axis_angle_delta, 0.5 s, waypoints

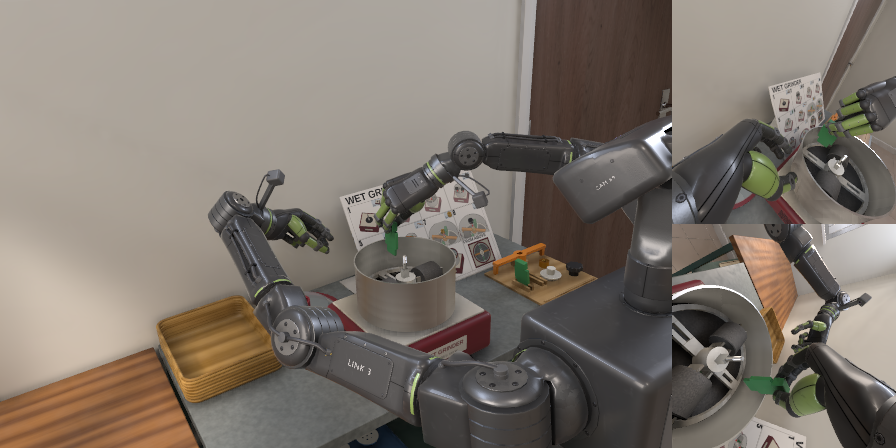R 592 -13 272, 59 5 -81, -1 100 6, 9, tips 15 35 124, 23 59 125, 6 59 126, -10 43 56, -22 42 51. L 618 138 264, -40 -62 -67, -84 54 1, 26, tips 15 -26 124, 24 -67 125, 6 -68 125, -10 -40 66, -21 -39 59. Base. Camera -290 590 748, 81 -43 -40, -50 -86 -8

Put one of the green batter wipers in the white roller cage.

right position: 0.0 1.0 -3.7; rotation: 0.80 -0.38 0.46 0.6; gripper: 0.0; thumb: 0.0 1.9 -0.7; index: -0.1 -0.9 -0.3; middle: 0.0 -1.1 -0.4; ring: 0.0 0.0 0.0; little: 0.1 -0.1 0.0
left position: 0.0 0.0 0.0; rotation: 0.98 -0.15 0.12 0.1; index: 0.0 0.0 0.0; middle: 0.0 0.0 0.0; ring: 0.0 0.0 0.0; little: 0.0 -0.1 -0.1
base: 0.0 0.0 0.0
